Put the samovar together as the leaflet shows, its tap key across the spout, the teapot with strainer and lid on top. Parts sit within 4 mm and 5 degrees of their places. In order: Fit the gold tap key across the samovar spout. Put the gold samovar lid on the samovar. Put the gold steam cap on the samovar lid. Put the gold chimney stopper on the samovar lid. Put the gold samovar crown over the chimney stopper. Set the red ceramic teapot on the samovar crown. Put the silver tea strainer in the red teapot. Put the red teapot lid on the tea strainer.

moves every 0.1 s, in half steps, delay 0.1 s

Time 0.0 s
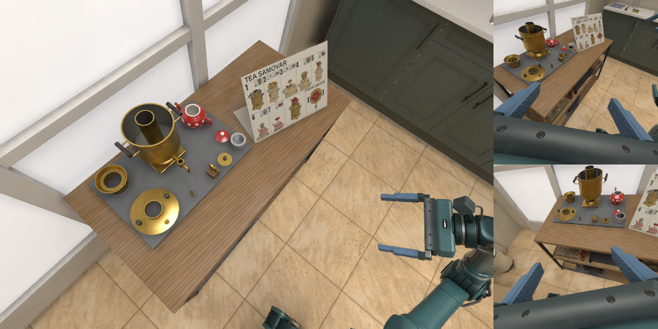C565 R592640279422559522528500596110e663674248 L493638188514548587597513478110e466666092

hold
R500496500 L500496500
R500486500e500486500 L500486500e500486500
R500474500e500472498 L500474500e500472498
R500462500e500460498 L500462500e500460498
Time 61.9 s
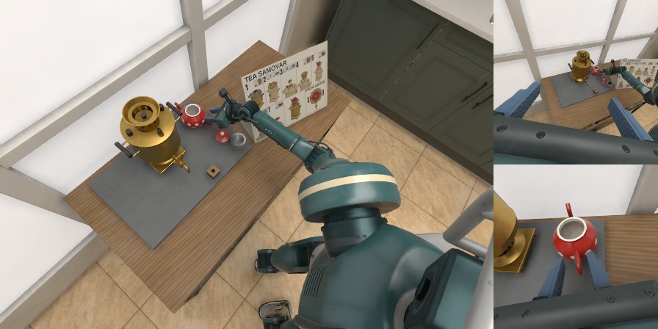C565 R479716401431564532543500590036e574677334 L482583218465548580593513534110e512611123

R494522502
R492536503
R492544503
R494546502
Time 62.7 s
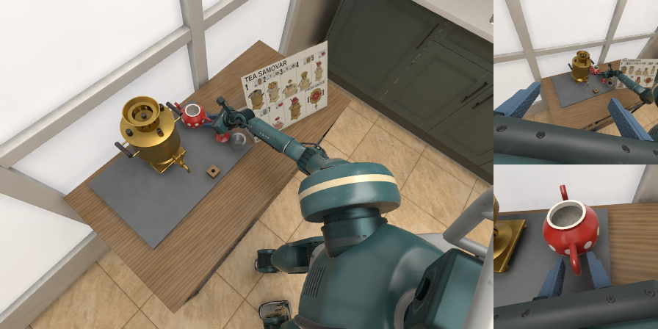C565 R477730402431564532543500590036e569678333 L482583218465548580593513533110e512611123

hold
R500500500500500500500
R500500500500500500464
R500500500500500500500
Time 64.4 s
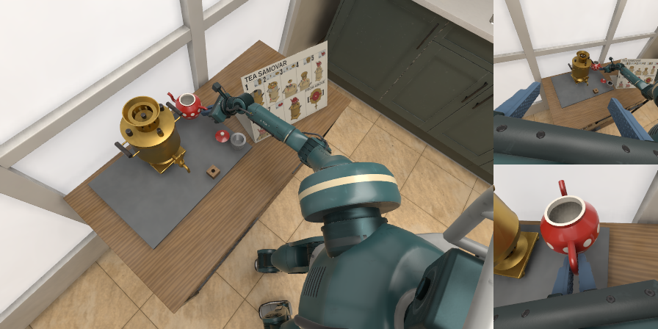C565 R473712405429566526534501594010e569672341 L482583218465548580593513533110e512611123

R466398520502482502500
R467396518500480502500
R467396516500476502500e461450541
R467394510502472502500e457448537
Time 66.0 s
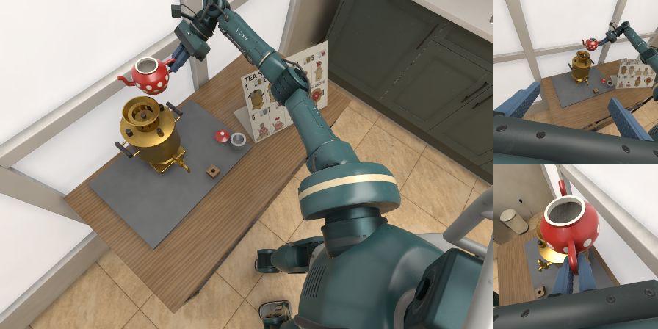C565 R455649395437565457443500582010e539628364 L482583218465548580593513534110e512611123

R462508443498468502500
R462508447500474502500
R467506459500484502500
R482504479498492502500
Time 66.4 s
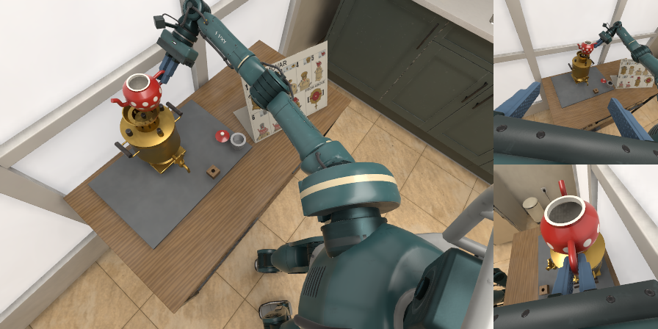C565 R448651384449565443426500567010e525627359 L482583218465548580593513534110e512611123

R493500491
hold
hold
R496498496
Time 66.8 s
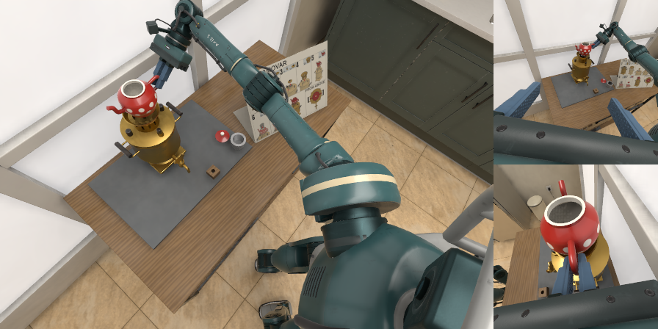C565 R446652381451564441423500564010e522627358 L482583218465548580593513533110e512611123

R491500491498500502500
R491506491
R496510496
R500512498
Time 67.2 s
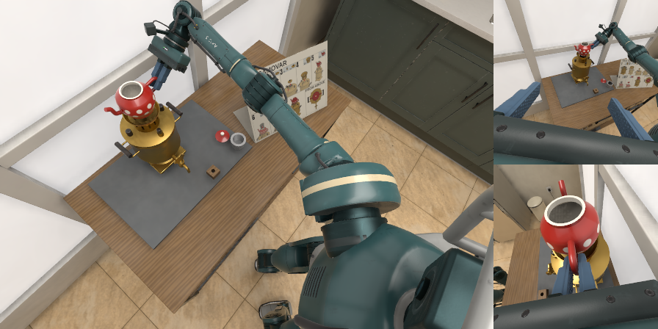C565 R444653379451564441423500564010e522628357 L482583218465548580593513533110e512611123

R500512500
R500512500
R500514500
R500516500
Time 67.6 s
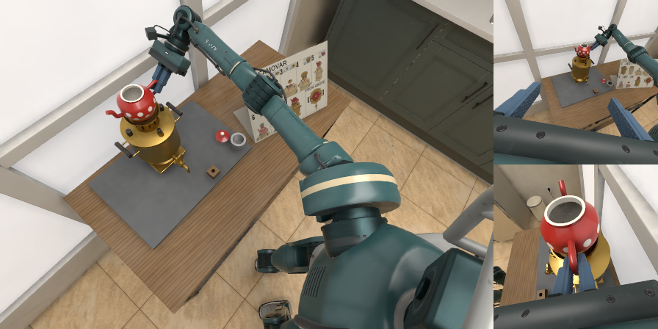C565 R444656379451564441423500564010e522629357 L482583218465548580593513533110e512611123

R502516500
hold
R500500500
hold
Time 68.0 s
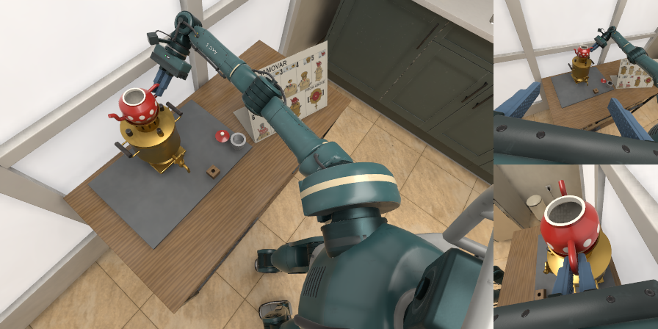C565 R444659379451564441423500564010e522630357 L482583218465548580593513533110e512611123

hold
R502496498
R504494496
R502496498
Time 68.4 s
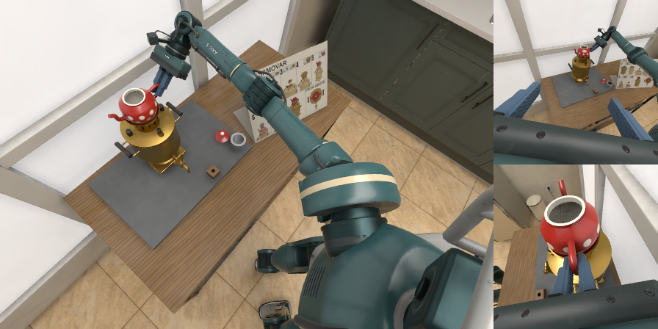C565 R444659379451564441423500564010e522630357 L482583218465548580593513533110e512611123

R500500498
hold
hold
hold
R500500500500500500518
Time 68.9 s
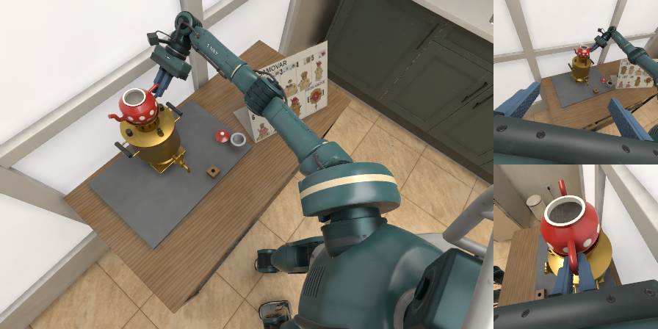C565 R444659379451564441423500564010e523631357 L482583218465548580593513533110e512611123

hold
hold
hold
hold
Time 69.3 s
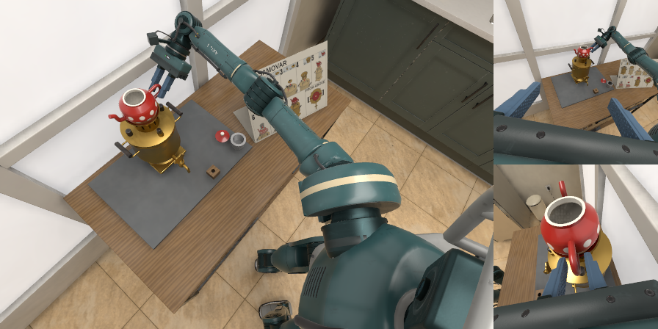C565 R444659379451564441423500564028e523631357 L482583218465548580593513533110e512611123

hold
R506494506
R515482517
R522472526500502500500
R524468530
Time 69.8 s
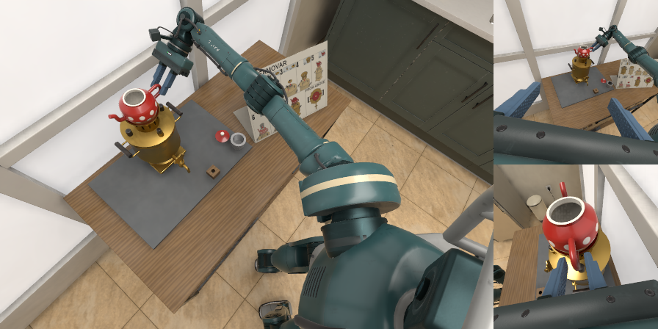C565 R446656381451564441423500564028e523629357 L482583218465548580593513533110e512611123

R518474523500502500500
R509488509500502500500
R502498502e510494507
R500500502500502500540
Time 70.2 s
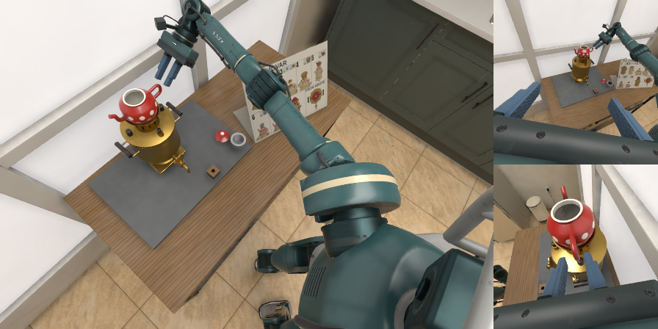C565 R449652385450564442424500565028e524625359 L482583218465548580593513533110e512611123

R501504510498512500540
R503510518498524502540
R508516527498530504540
R514524531498530504535
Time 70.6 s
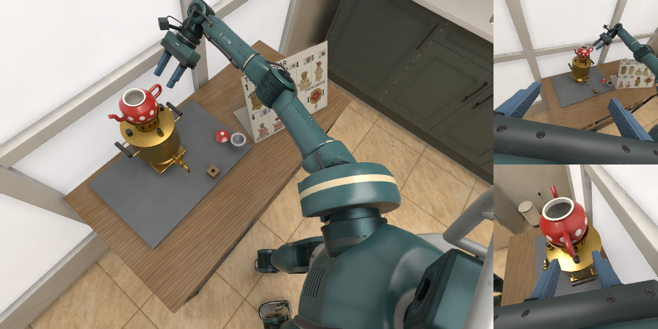C565 R450653388442563448433500574056e530627361 L482583218465548580593513533110e512611123

R514528531498526502500
R514530527498522502500
R514532521498520502500
R517530517498518502500
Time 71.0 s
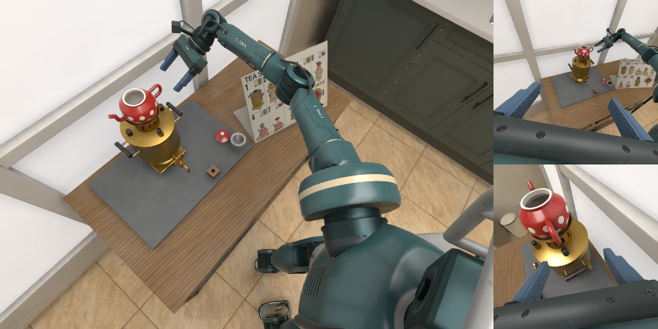C565 R453660395431561460450500586087e546627366 L482583218465548580593513533110e512611123

R517532513498516502500
R519536511500516502500
R525542508500520502500
R534550505500526502500
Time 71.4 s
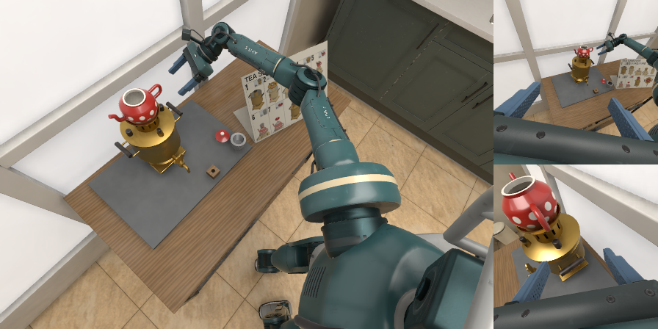C565 R456666396426559467459500591087e552630366 L482583218465548580593513533110e512611123

R544556499498530504500
R551558492498534504500
R554556482500534504500
R554552474500532504500
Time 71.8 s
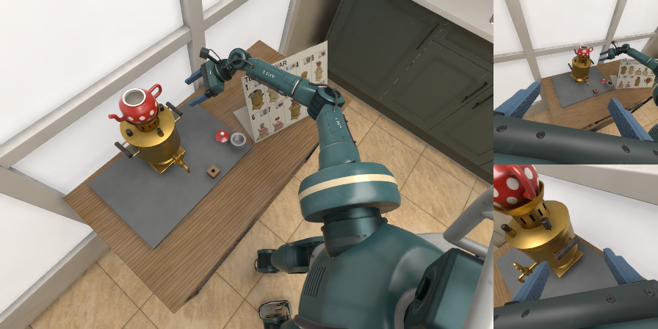C565 R465679395419557485482501598087e569642362 L482583218465548580593513533110e512611123

R552548472500530502500
R550542474500526502500
R546536473500522502500
R544536473500522500500
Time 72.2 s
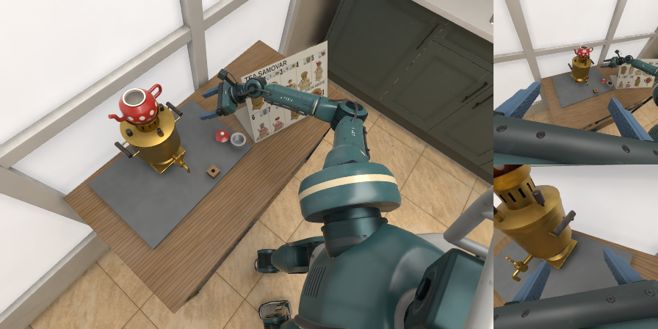C565 R477689390417556504504500600087e587647355 L482583218465548580593513533110e512611123

R542534475500520500500
R540528477498518502500
R536524479498516502500
R532522480500516500500
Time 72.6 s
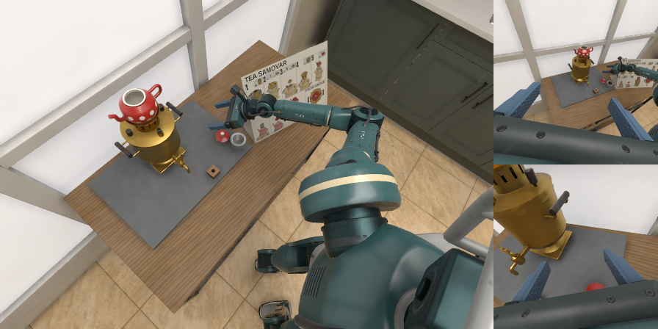C565 R486696385418555516519500598087e598646350 L482583218465548580593513533110e512611123

R529522482500516500500
R531522484500514500500
R535524483500514500500
R540526481500518500500e525546432
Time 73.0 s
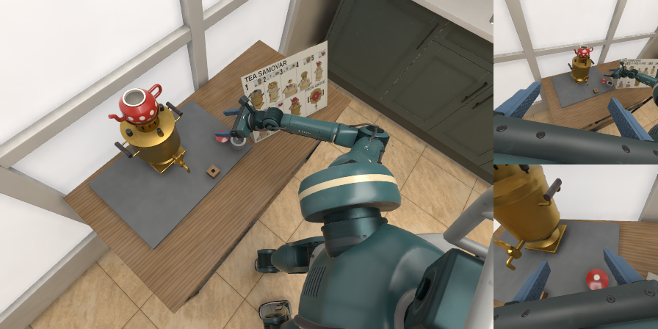C565 R494702380421555527532500595087e606656336 L482583218465548580593513533110e512611123

R550532478500522500500
R566540473500528500500
R578546472500534500500
R580548474500536500500
